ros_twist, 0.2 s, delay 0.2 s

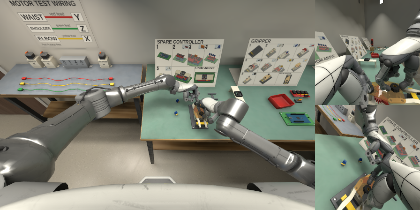R 495 -242 915, 4 -1 -100, 94 34 3, 15, tips 16 29 122, 18 72 123, 7 47 68, -11 47 61. L 568 -224 930, -39 -51 -77, -48 82 -31, 0, tips 23 -48 87, 18 -54 135, 7 -47 80, -11 -43 71. Base. Head 0 55. Camera 123 -1 1530, 57 0 -82, 0 -100 0

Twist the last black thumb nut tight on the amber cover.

right_twist: {linear: {x: -0.001, y: 0.001, z: -0.003}, angular: {x: 0.01, y: 0.01, z: 1.55}}
right_gripper: {position: 0.015}
right_thumb: {thumb_x: 0.000, thumb_y: 0.000, thumb_z: 0.000}
right_index: {index_x: 0.000, index_y: 0.000, index_z: 0.000}
right_middle: {middle_x: 0.000, middle_y: 0.001, middle_z: 0.020}
right_ring: {ring_x: 0.000, ring_y: -0.003, ring_z: 0.015}
left_twist: {linear: {x: 0.000, y: 0.000, z: 0.000}, angular: {x: 0.00, y: 0.00, z: 0.00}}
left_gripper: {position: 0.000}
left_thumb: {thumb_x: 0.000, thumb_y: 0.000, thumb_z: 0.000}
left_index: {index_x: 0.000, index_y: 0.000, index_z: 0.000}
left_middle: {middle_x: 0.000, middle_y: 0.000, middle_z: 0.000}
left_ring: {ring_x: 0.000, ring_y: 0.000, ring_z: 0.000}
cmd_vel: {linear: {x: 0.000, y: 0.000}, angular: {z: 0.00}}
head: {pan: 0.00, tilt: 0.00}
